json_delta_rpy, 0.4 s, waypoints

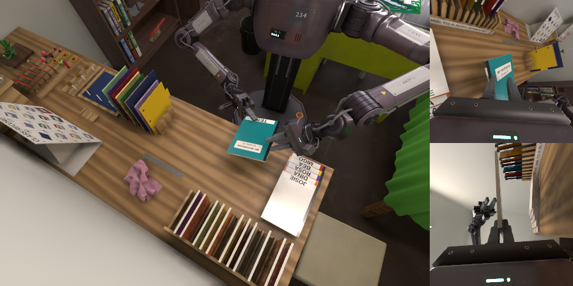R 432 -11 111, 65 70 30, 23 19 -95, 7. L 557 88 207, 24 -73 -64, -41 -67 62, 24. Base. Camera 929 99 950, -37 -23 -90, -40 92 -8

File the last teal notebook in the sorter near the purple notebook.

{"right": {"position": {"x": 12.5, "y": -49.1, "z": 46.0}, "rotation": {"roll": 7.1, "pitch": -10.3, "yaw": 4.3}, "grip": 0.00}, "left": {"position": {"x": -1.2, "y": -22.3, "z": 80.0}, "rotation": {"roll": -4.9, "pitch": 4.7, "yaw": -3.9}}, "base": {"forward": -0.3, "left": -0.1, "turn_left": 0.0}}
